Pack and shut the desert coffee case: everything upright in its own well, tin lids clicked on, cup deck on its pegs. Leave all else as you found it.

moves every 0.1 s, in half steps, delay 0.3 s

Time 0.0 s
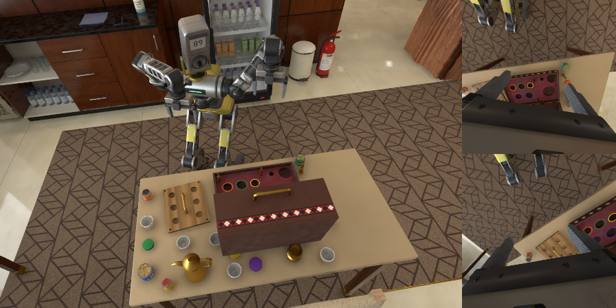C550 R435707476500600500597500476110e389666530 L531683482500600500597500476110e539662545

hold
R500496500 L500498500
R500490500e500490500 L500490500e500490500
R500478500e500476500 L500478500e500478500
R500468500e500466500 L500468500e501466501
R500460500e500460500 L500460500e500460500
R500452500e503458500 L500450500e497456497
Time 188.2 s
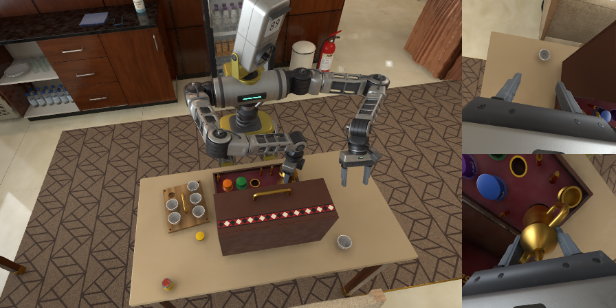C550 R549737412500600500550500587065e479668401 L603714385503587451400500494070e637672474

R500530500
R500526500
R500522500
R500518500
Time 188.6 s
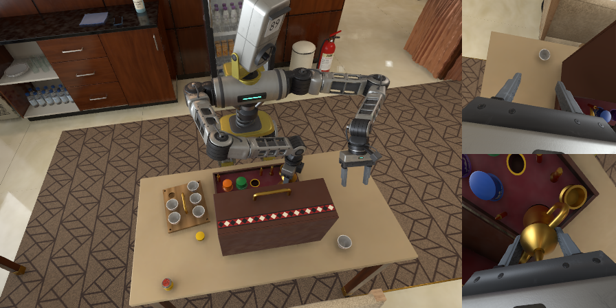C550 R549744412500600500550500587065e480672402 L603714385503587451400500494070e637672474

hold
hold
R500500500
hold
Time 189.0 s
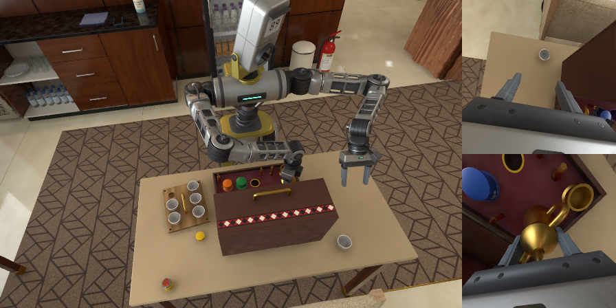C550 R549749412500600500550500587065e481674402 L603714385503587451400500494070e637672474

R500502500500500500519
hold
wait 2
R499498501
R499486501
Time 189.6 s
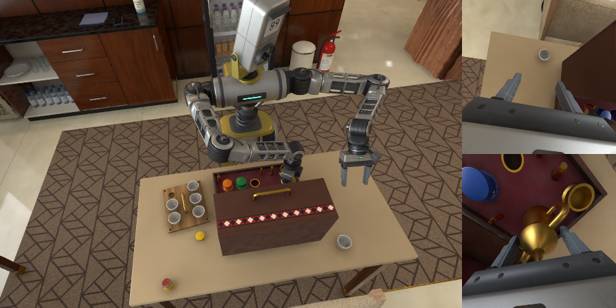C550 R549749412500600500550500587084e481674402 L603714385503587451400500494070e637672474

R500470500
R500444500
R497422500500502500500
R486416500501506501500
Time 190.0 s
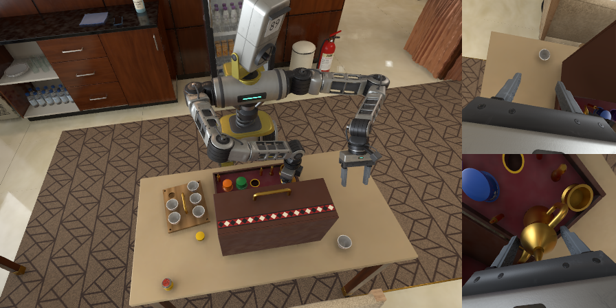C550 R549746413500600500550500587084e480673402 L603714385503587451400500494070e637672474

R470426501503514503500
R448456500504524504500
R428488500504532507500
R419506499506536506500
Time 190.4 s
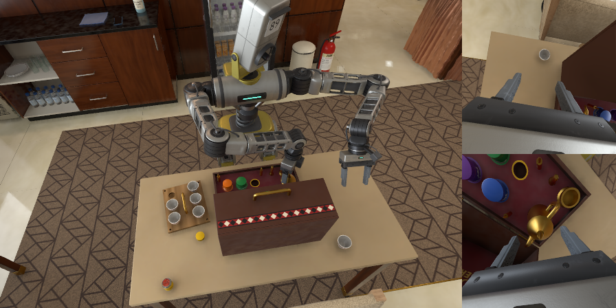C550 R546730413499600501554500584084e476664400 L603714385503587451400500494070e637672474

R418514501506536506500e431494491
R418516501507536507500
R419516502508536506500
R421518501508536506500
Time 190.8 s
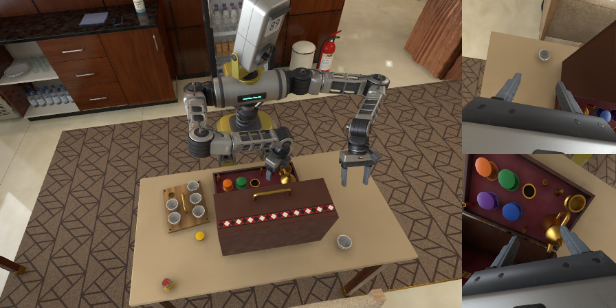C550 R529729412496600505574500568084e462662398 L603714385503587451400500494070e637672474

R419520499508536506500
R421518501507536504500
R419518502508536503500
R421518501508534503500
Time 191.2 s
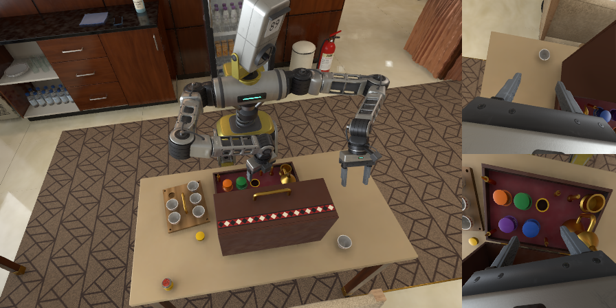C550 R512733412494599512589500545084e445663398 L603714385503587451400500494070e637672474

R421518501508534503500
R424518501508536503500e416506533
R424518501510536502500e421502539
R425518497510536502500e425506543
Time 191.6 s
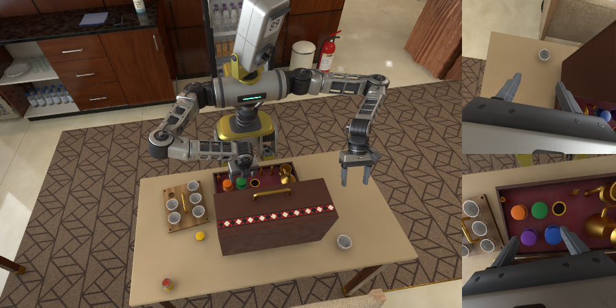C550 R495737413496598519598500520084e426666402 L603714385503587451400500494070e637672474

R429520493508536500500
R434520488510536499500
R437520483511534500500
R441520476511534497500
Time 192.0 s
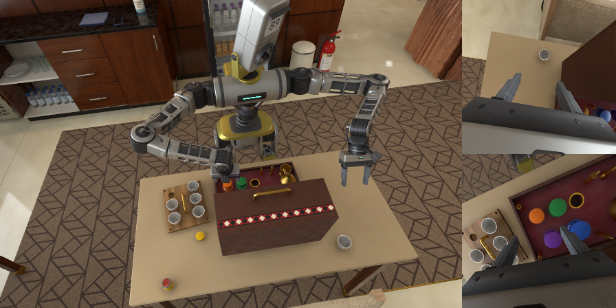C550 R479741412502597526600500492084e410668412 L603714385503587451400500494070e637671474

R448522472511534497500
R453524465513534496500
R459524459513534493500
R464524454513534493500
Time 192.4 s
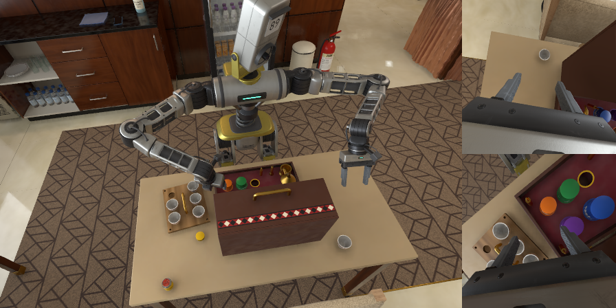C550 R466746407512594533594500467084e399671421 L603714385503587451400500494070e637671474

R467524448513534493500
R475526441512532492500
R480526436513532490500
R485528429513532488500
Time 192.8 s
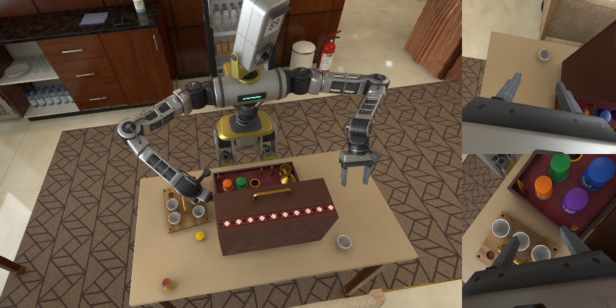C550 R458751397526589537583500444084e397674424 L603714385503587451400500494070e637671474

R489528425512532486500
R491528423510532488500
R493524426510530488500e543530464
R495522436507524487500
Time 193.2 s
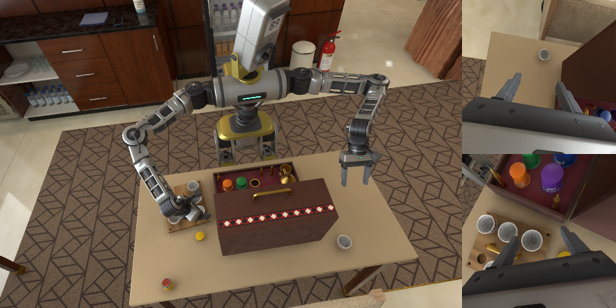C550 R454757382542582538567500426084e402680419 L603714385503587451400500494070e637671474

R497518448504520490500
R497512465503514494500
R498506477502508496500
R499504487
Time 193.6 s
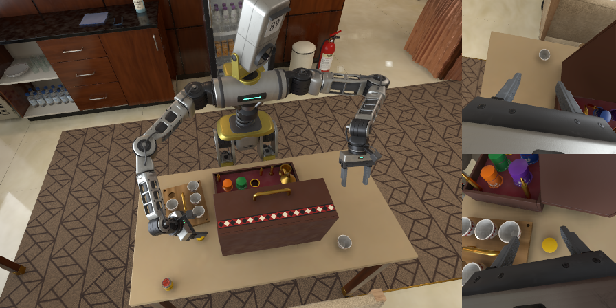C550 R453761368556575534551500414084e411687413 L603714385503587451400500494070e637672474

R499502496500502500500
hold
hold
hold
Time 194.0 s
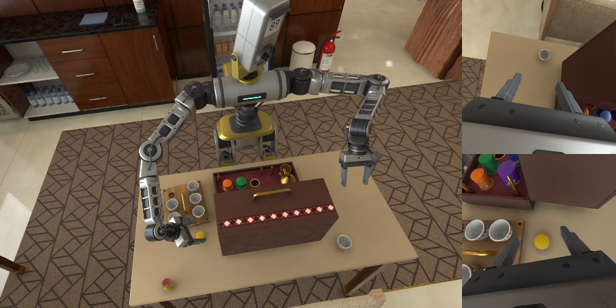C550 R453762365559574532548500412084e414689411 L603714385503587451400500494070e637672474

R501514501500500500473
R500530503
R500544503
R499548501
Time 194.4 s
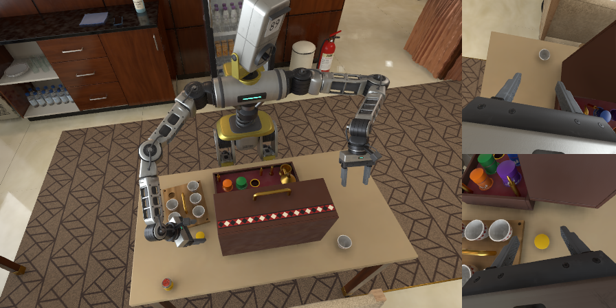C550 R453763365559574532548500412084e414689412 L603714385503587451400500494070e637672474

R501540501
R500526500
R500514500
R500506500
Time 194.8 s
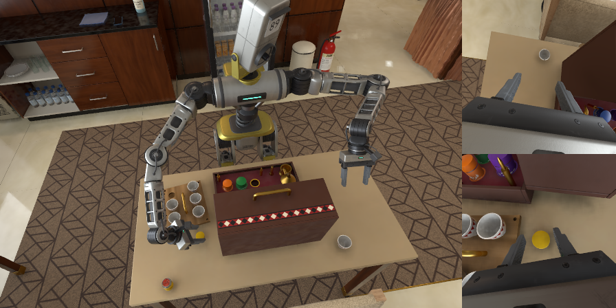C550 R453773366559574532548500412057e419696410 L603714385503587451400500494070e637672474

hold
hold
hold
R499500499500500500460
R500500500500500500460
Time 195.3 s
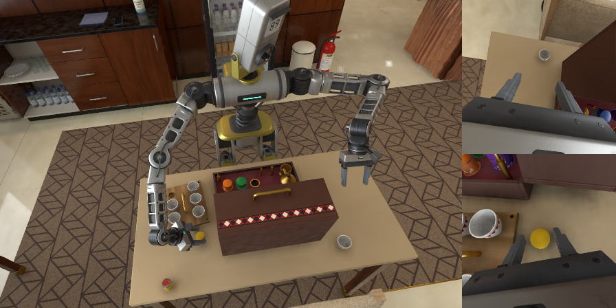C550 R453774366559574532548500412057e420697410 L603714385503587451400500494070e637672474

R500500500500500500460
R500500500499500501490
R500492500500502500490
R499480499500502500490
R495472491500508500500
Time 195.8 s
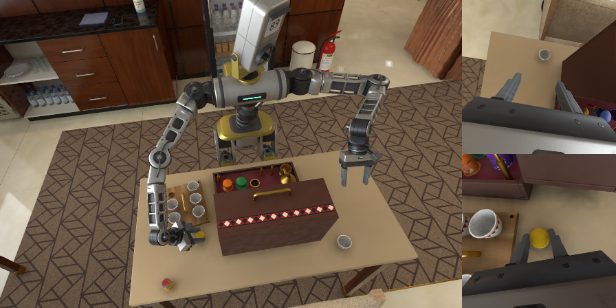C550 R453774366559574532548500412037e420697410 L603714385503587451400500494070e637672474

R489470483500518500500
R482470473500528500500
R480474467500534500500
R478478465500536500500
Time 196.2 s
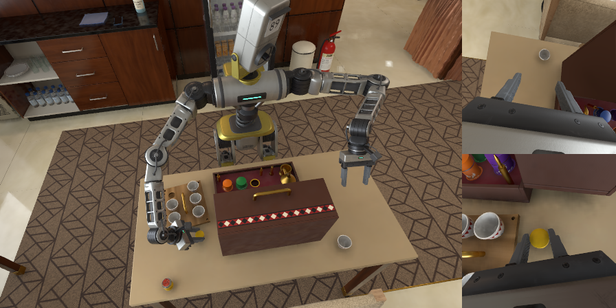C550 R452770364560574529544500410037e416693412 L603714385503587451400500494070e637672474

R478480465500536500500
R477482464500536500500
R477482464499536499500
R475484463499536499500
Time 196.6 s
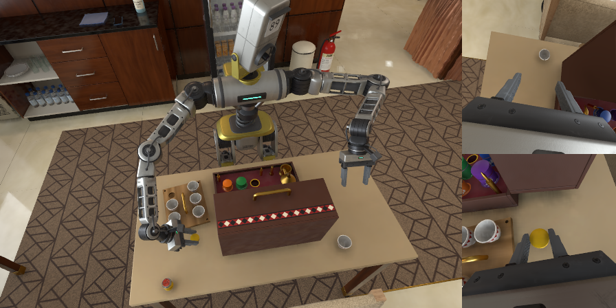C550 R448765357565575513520500402037e410690415 L603714385503587451400500494070e637672474

R475486463500536500500e486486508
R475486465500536500500e484482509
R475486465500536500500
R475486465500536500500
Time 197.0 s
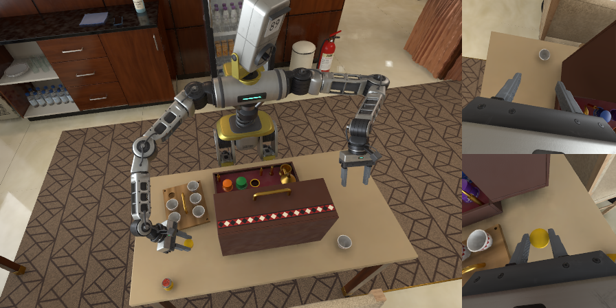C550 R443761349567574495493500400037e406688417 L603714385503587451400500494070e637672474

R474486464500536500500
R473486465500536500500
R473486465500536500500
R474486467500536500500
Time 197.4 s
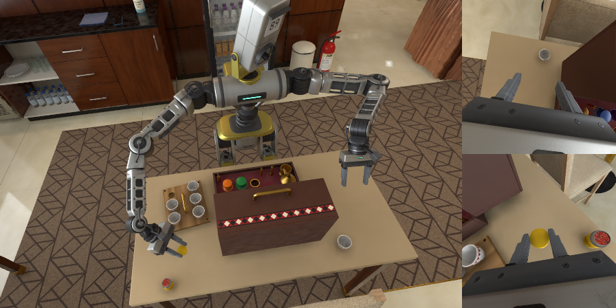C550 R437758342563574478467500406037e403685419 L603714385503587451400500494070e637671474

R473488465499536501500
R471488467499536501500
R473486465500536500500
R473486468500536500500
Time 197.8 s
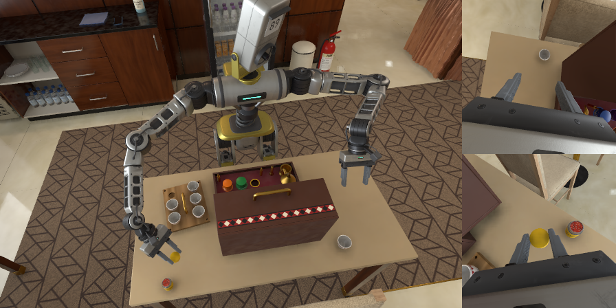C550 R431755334555574462442500418037e401683421 L603714385503587451400500494070e637671474

R473488468500534500500
R474490472500530500500
R481490477500524500500
R486494483500518500500
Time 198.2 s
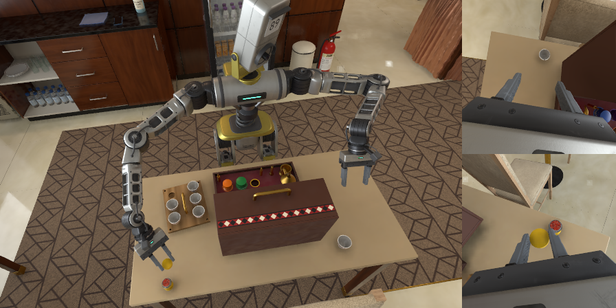C550 R426752327543574448423500436037e400680421 L603714385503587451400500494070e637671474

R490496490500512500500
R494498494500508500500
hold
hold
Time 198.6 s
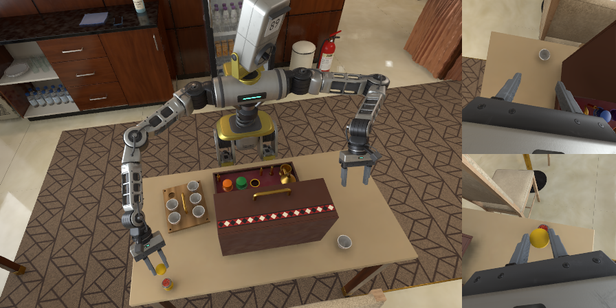C550 R422751323534574442413500450037e401678420 L603714385503587451400500494070e637671474

hold
R500500500
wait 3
R503508492
R507520485
R515532475
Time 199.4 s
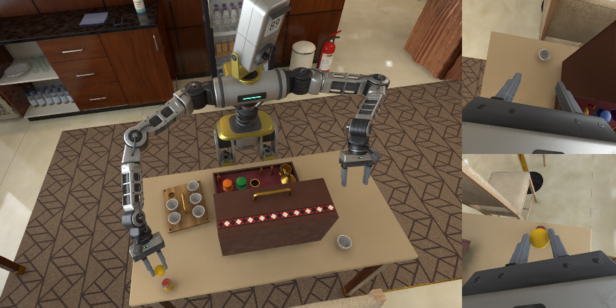C550 R421750322532574441412500452037e401678419 L603714385503587451400500494070e637671474

R518540469
R516540476
R509538486
R503530494
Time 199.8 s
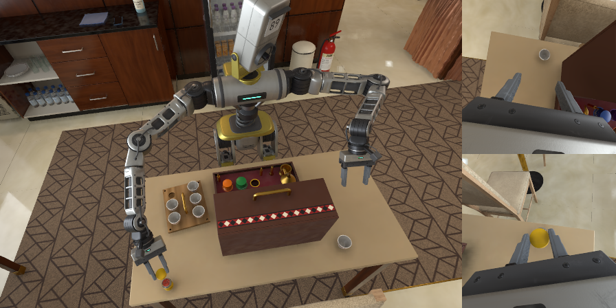C550 R423755318533574441412501452037e408684414 L603714385503587451400500494070e637671474

R500526497
R499522499
R500520500
R500518503501500501500
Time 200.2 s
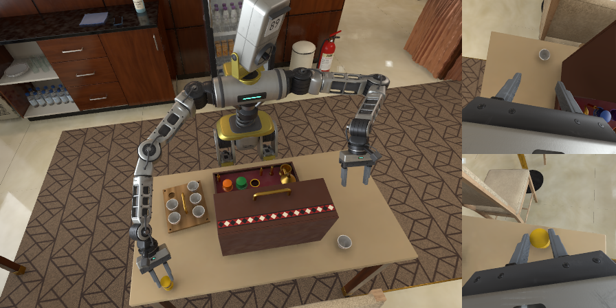C550 R425763315532574441412500452037e414691412 L603714385503587451400500494070e637671474

R500516503
R500508503
R500502503
R501500501
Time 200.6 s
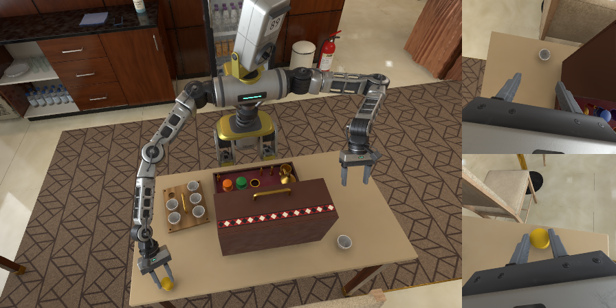C550 R425764315532573440412500452037e415692412 L603714385503587451400500494070e637671474

hold
hold
R500488503
R504474507500498500500
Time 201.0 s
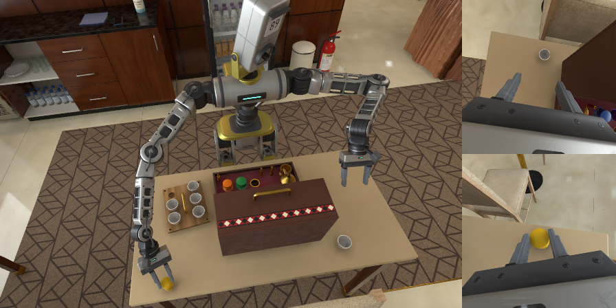C550 R425764315532574441412500452037e414691412 L603714385503587451400500494070e637671474

R515460530500490500500
R530458557500482500500e438442537
R539462582500476500500e434444549
R546470595501470499500e442454552
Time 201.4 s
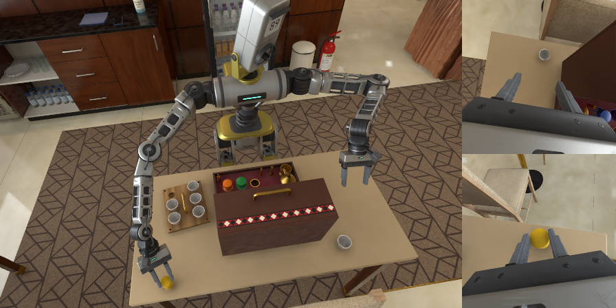C550 R426761317533574442413500451037e409686414 L603714385503587451400500494070e637671474

R550474599501468499500e451464552
R553478599501468499500e456474555
R551480600500468500500
R550480602500468500500
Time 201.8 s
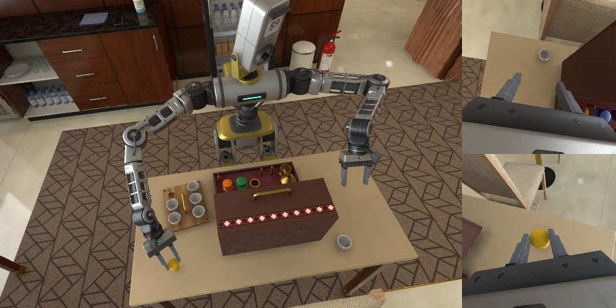C550 R434753334543574449423500436037e396675425 L603714385503587451400500494070e637671474

R550480602501468499500
R551482600501468499500
R554482600500468500500
R555482599500468500500
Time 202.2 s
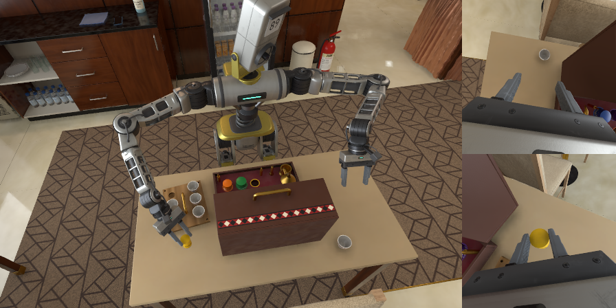C550 R445749356553575460440500420037e388672437 L603714385503587451400500494070e637671474

R558484596501468499500
R566486592501468499500
R570488588500468500500
R573488585500468500500
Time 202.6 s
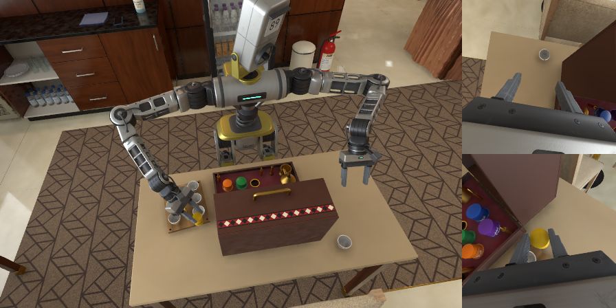C550 R456745377561575473460500408037e384672445 L603714385503587451400500494070e637671474

R577490581501468499500
R583492576501468499500
R587494569500470500500
R589494565500470500500
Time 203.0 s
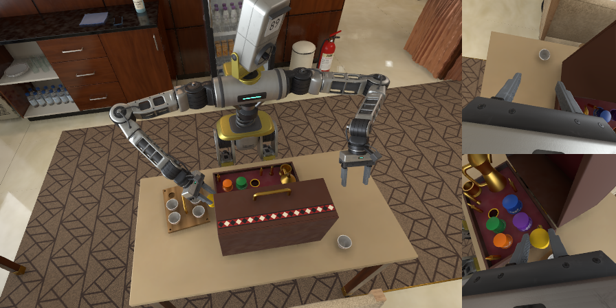C550 R472742396566574488483500401037e385672444 L603714385503587451400500494070e637671474

R590498560500470500500e547494416
R593500558501472499500e565494408
R591504555500474500500
R585508552500474500500
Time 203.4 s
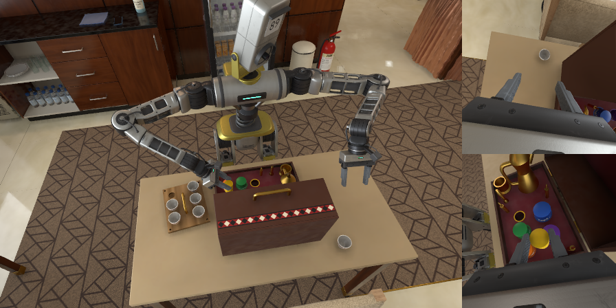C550 R490741411567575504506500400037e393672429 L603714385503587451400500494070e637671474

R570514544501478499500
R553518532501484499500
R531520518499490499500
R515518507
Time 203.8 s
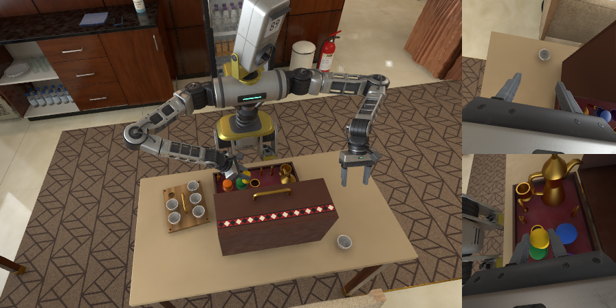C550 R509743423564575517526500403037e409673412 L603714385503587451400500494070e637672474

R506512503
R500504500500500500500
hold
hold
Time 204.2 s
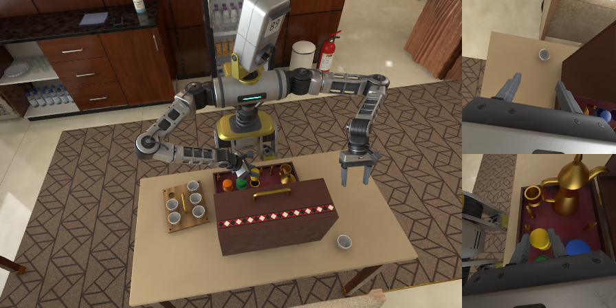C550 R515747427564574521532500405037e415677408 L603714385503587451400500494070e637672474

R500500500
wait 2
R500510500
R501522501e507508496
R501532501
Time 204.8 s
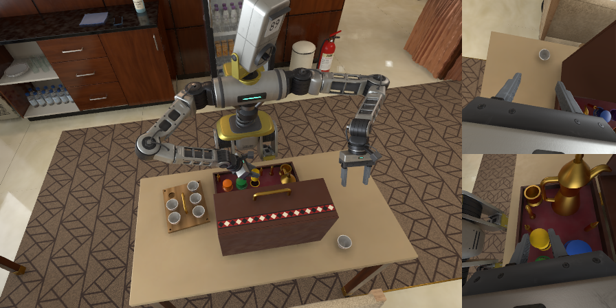C550 R515747427564574521532500405037e415677408 L603714385503587451400500494070e637672474

R500538500
R500536500
R499526499
R499522499
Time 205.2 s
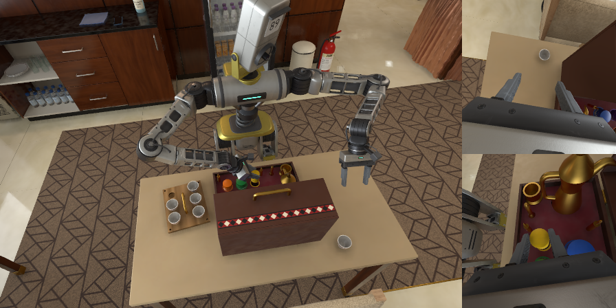C550 R516752427564574521532500405037e416680408 L603714385503587451400500494070e637671474

R500522500
R500520500
R500516500
R500510500
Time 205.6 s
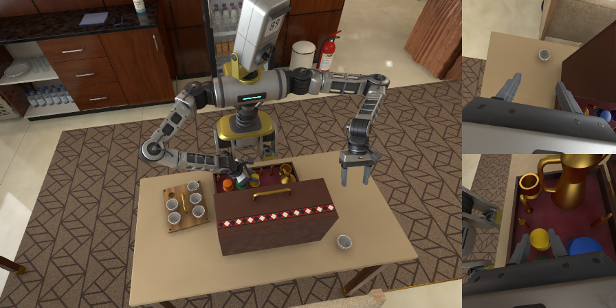C550 R515758427564574521532500405037e417684408 L603714385503587451400500494070e637671474

hold
hold
R500502500500500500513
hold
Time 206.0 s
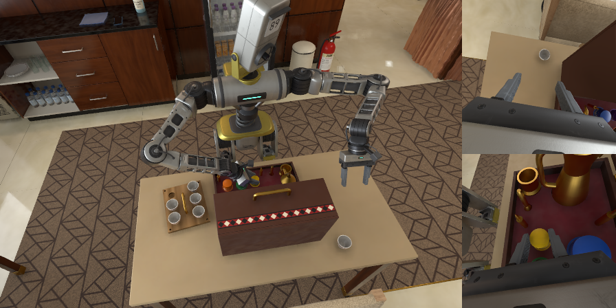C550 R515761427564574521532500405037e418685408 L603714385503587451400500494070e637671474

R500500500
hold
R500492500
R500480500
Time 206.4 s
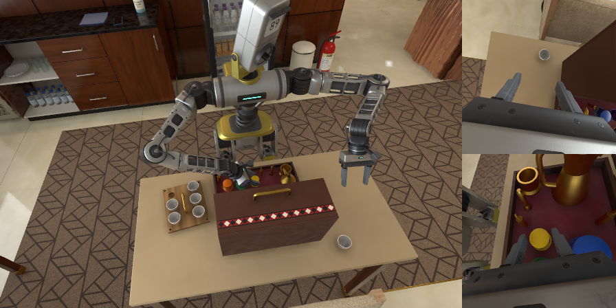C550 R515761427564574521532500405050e418685408 L603714385503587451400500494070e637671474

R493470493500504503500e486478502
R482464484498514504500e473476512
R469468477498524507500
R461480471498530510500
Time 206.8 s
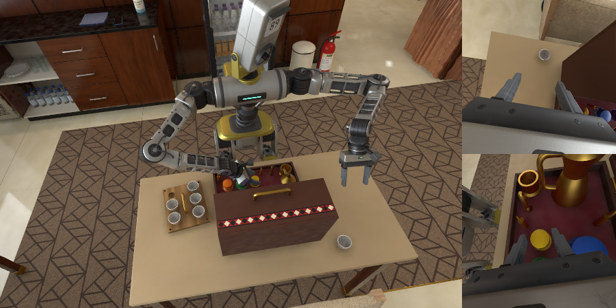C550 R515757426563575520531500405050e416683408 L603714385503587451400500494070e637672474

R456490468498534510500
R454496466498534510500
R453498465500534511500
R453500465500534511500
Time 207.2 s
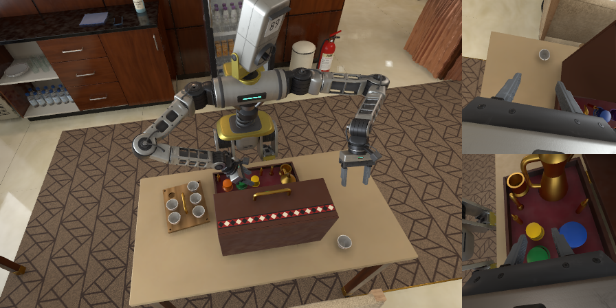C550 R507752420561579506510500400050e407681415 L603714385503587451400500494070e637672474

R453500468501534510500
R453502468503534511500e480492522
R451502469503534511500
R450502470503534511500
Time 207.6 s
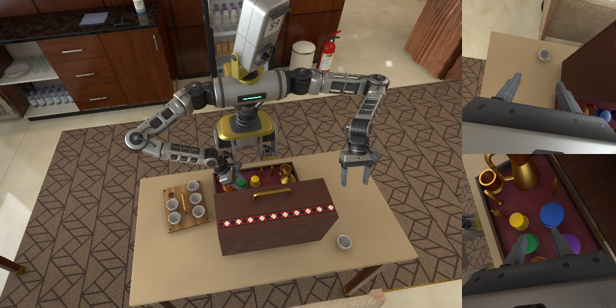C550 R498752414556583493488500401050e401681420 L603714385503587451400500494070e637672474

R447502473505532511500
R445504477507532513500
R444504479507534513500
R441504482507534513500
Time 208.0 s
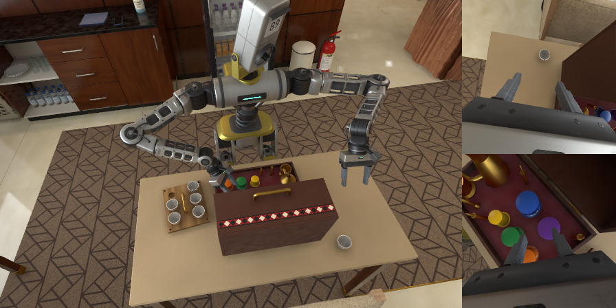C550 R486753406544588481460500408050e395679427 L603714385503587451400500494070e637672474

R440504483508532512500
R440504486508532512500
R438504490511532512500e487486521
R435504493512532513500
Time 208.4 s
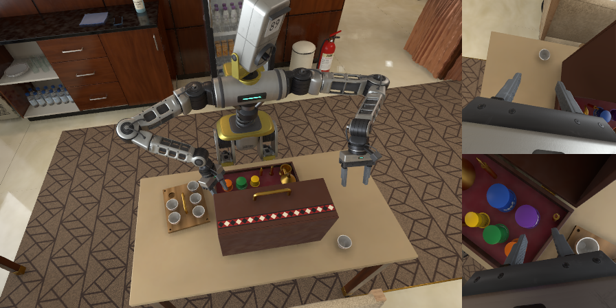C550 R473753402530592477439500421050e391678433 L603714385503587451400500494070e637672474

R434504494512530513500
R432506498514530512500
R432504501515530510500
R431504502517530509500
